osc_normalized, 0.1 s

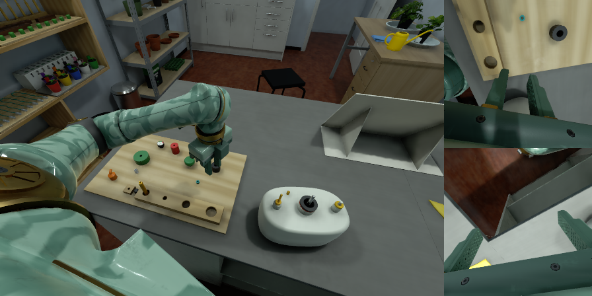R 305 -289 189, 0 0 -100, 0 100 0, 110. L 395 254 164, 1 -1 -100, 100 -10 1, 28. Base. Head 35 47. Camera 141 46 598, 56 39 -74, 57 -82 0

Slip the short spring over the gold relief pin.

[0.000, 0.000, 0.000, 0.000, 0.000, 0.000, -1.00, -0.045, 0.136, -0.037, 0.000, 0.002, -0.023, 0.49, 0.000, 0.000, 0.000, 0.000, 0.000]
